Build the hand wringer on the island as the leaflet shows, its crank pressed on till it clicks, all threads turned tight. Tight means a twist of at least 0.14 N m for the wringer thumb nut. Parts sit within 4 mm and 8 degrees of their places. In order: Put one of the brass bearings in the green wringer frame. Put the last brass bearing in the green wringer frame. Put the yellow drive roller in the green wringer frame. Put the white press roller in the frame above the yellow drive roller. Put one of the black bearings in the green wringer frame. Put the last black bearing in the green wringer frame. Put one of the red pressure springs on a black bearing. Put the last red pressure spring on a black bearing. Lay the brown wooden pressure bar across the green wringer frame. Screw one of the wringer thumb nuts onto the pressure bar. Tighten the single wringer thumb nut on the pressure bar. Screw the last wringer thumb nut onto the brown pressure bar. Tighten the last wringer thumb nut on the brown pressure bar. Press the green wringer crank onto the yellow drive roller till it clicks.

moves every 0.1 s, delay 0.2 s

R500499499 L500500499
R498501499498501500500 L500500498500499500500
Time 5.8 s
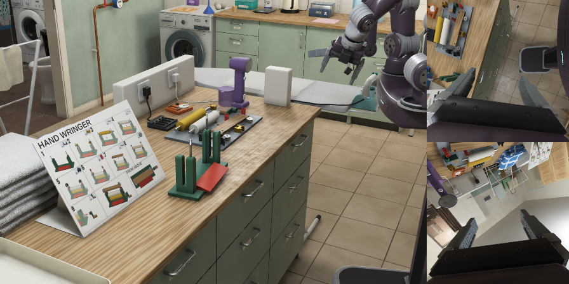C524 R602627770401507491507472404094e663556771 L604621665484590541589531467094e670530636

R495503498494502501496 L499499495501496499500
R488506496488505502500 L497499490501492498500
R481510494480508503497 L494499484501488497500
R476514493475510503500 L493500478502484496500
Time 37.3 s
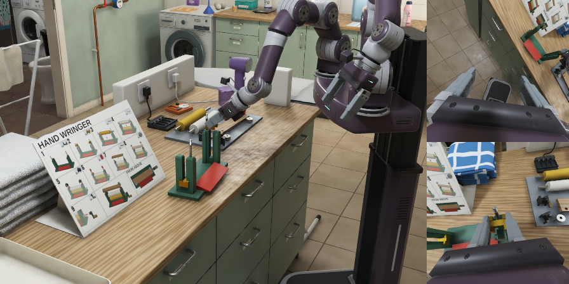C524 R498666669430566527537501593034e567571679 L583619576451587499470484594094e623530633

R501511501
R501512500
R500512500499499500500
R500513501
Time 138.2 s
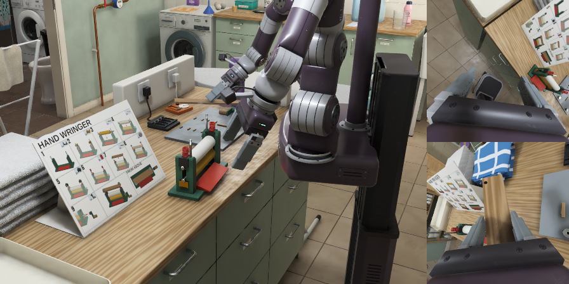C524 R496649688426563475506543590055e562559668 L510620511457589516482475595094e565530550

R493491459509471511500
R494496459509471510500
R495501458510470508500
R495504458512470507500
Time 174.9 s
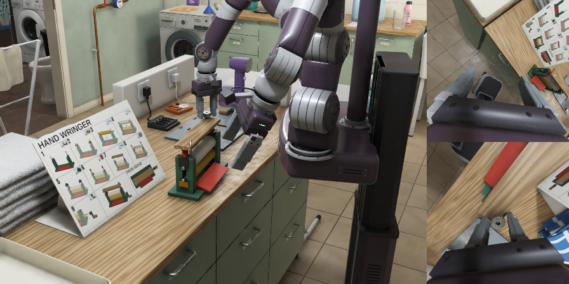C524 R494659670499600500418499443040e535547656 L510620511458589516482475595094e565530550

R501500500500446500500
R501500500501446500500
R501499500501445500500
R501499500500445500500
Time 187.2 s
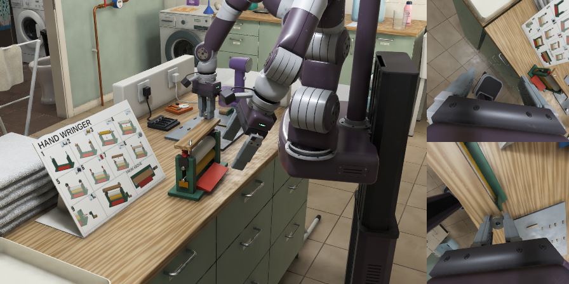C524 R494660670499600500428499569026e535548656 L510620511458589516482475595094e565530550

hold
hold
R501499500500501500515
hold
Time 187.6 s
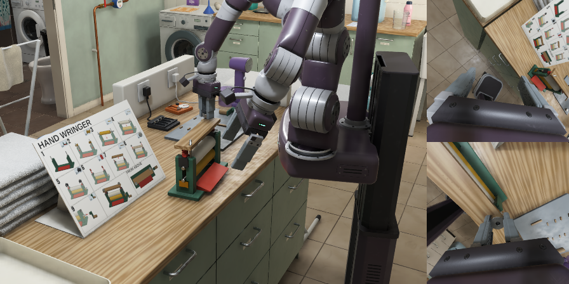C524 R494660670499600500434499575026e535548656 L510620511458589516482475595094e565530550

hold
hold
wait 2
R501493500
R501487500
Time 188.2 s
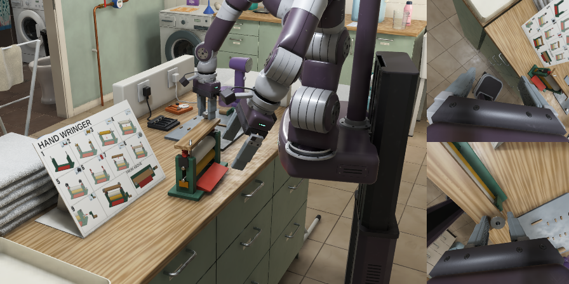C524 R495660670499600500434499575041e535548656 L510620511458589516482475595094e565530550

R501481500500499500500
R502478501
R505485508500503502500
R508496518500507504500
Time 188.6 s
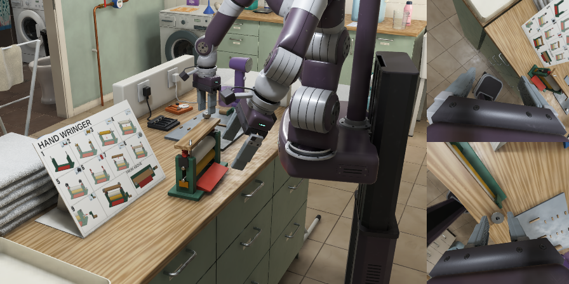C524 R494653671499600500434499575041e538545655 L510620511458589516482475595094e565530550

R513507532500512507500
R519514543499517509503
R522517551499520510500
R523517554500521511500
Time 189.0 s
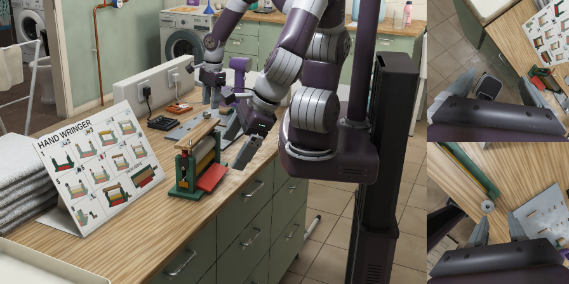C524 R499653680491600500444495583042e543543658 L510620510458589516482474595094e565530550

R524518555501521511500
R524519555501522511500
R524519555501522511500
R524519555501522511500
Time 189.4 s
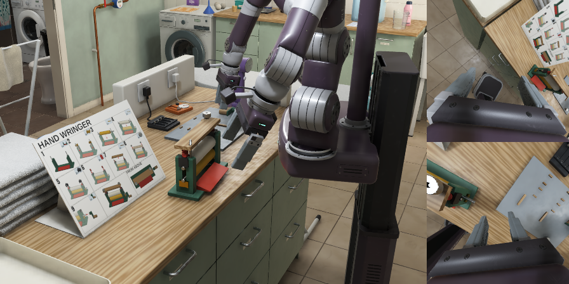C524 R509661704476597504474490596044e548547672 L510620511458589516482474595094e565530550

R524520556501522512500
R524520556501522512503
R524519556501522511500
R524519557501522511500
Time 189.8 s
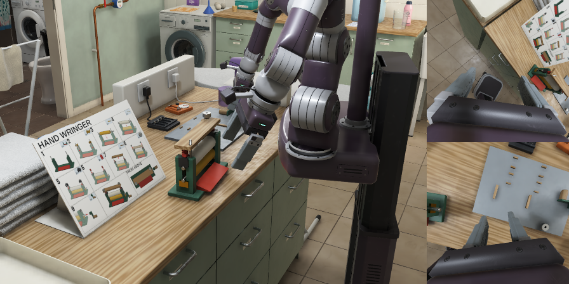C524 R519670728462592514508489599044e557558684 L510620511457589516482474595094e565530550

R524519557501522511500
R524518556501522511500
R523517552501520511500
R520515546501518510500
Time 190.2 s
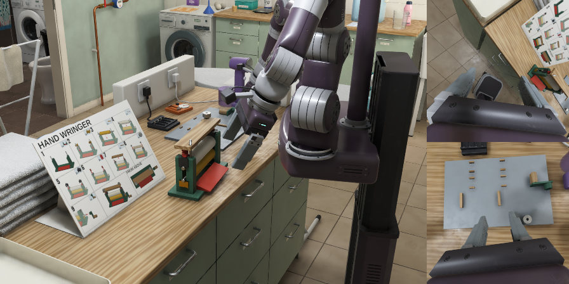C524 R530679753455585527541493591047e566573696 L510620511457589516482474595094e565530550

R515511534501514507500
R510506521501509504500
R504501510502505502500
hold
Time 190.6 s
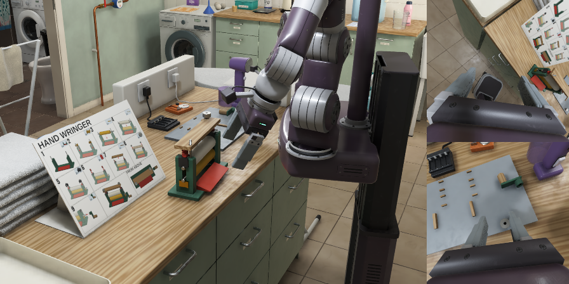C524 R537685770451579537561500579047e572586704 L511620511457589516482475595094e565530550

hold
R500500499500500500500
hold
hold
